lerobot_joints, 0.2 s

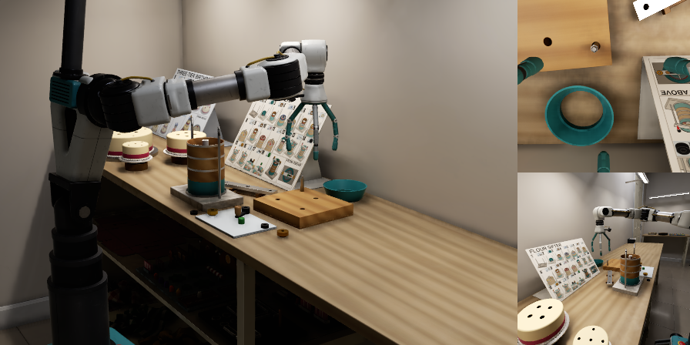R joints 110 38 -96 87 99 -93 -3, 688 -214 151, 0 -1 -100, 61 79 -1, 146, tips 0 -79 200, 68 39 199, -69 40 199. Torso joints 249. Base. Camera -807 -1788 674, 61 75 -26, 78 -63 0
{"j1.pos": 110.0, "j2.pos": 37.5, "j3.pos": -95.5, "j4.pos": 86.9, "j5.pos": 98.9, "j6.pos": -93.1, "j7.pos": -3.3, "grip.pos": 83, "thumb_x.pos": 0.0, "thumb_y.pos": -79.4, "thumb_z.pos": 199.5, "index_x.pos": 68.3, "index_y.pos": 39.4, "index_z.pos": 199.4, "middle_x.pos": -68.6, "middle_y.pos": 39.5, "middle_z.pos": 199.4, "t1.pos": 248.8, "forward.pos": 0.0, "left.pos": 0.0, "turn_left.pos": 0.0}

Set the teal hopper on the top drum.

{"j1.pos": 106.4, "j2.pos": 33.6, "j3.pos": -95.8, "j4.pos": 72.1, "j5.pos": 96.3, "j6.pos": -91.5, "j7.pos": -14.5, "grip.pos": 84, "thumb_x.pos": 0.0, "thumb_y.pos": -79.7, "thumb_z.pos": 199.5, "index_x.pos": 68.6, "index_y.pos": 39.5, "index_z.pos": 199.6, "middle_x.pos": -68.9, "middle_y.pos": 39.8, "middle_z.pos": 199.6, "t1.pos": 248.9, "forward.pos": 0.1, "left.pos": 0.0, "turn_left.pos": 0.0}
